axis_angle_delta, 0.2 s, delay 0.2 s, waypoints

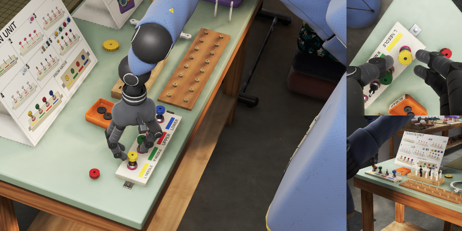R 535 236 950, 0 1 -100, 64 77 0, 36, tips 0 -30 177, 15 28 178, -15 29 178. Base. Camera -86 1071 2071, 37 -62 -69, -82 -56 6

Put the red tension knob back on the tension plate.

position: 0.5 1.0 2.0; rotation: 0.00 0.00 1.00 40.0; thumb: 0.0 -0.1 0.0; index: 0.0 0.1 0.0; middle: 0.0 0.0 0.0
base: 0.0 0.0 0.0
